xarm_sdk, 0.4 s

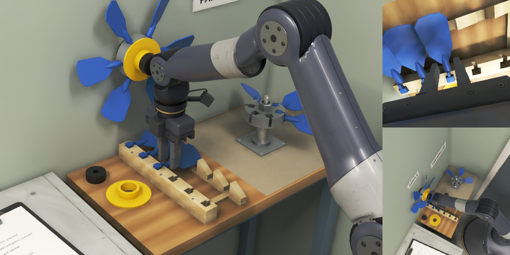R 597 -71 45, 0 -1 -100, -99 17 0, 30. Base. Camera -160 814 831, 53 -67 -52, -76 -64 5
arm.set_servo_cartesian([597.5, -71.2, 45.4, 179.9, -0.4, -99.8])
arm.set_gripper_position(230)
base.move(0.0, 0.0, 0.0)

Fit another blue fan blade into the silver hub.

arm.set_servo_cartesian([597.7, -67.3, 32.9, 180.0, -0.4, -99.8])
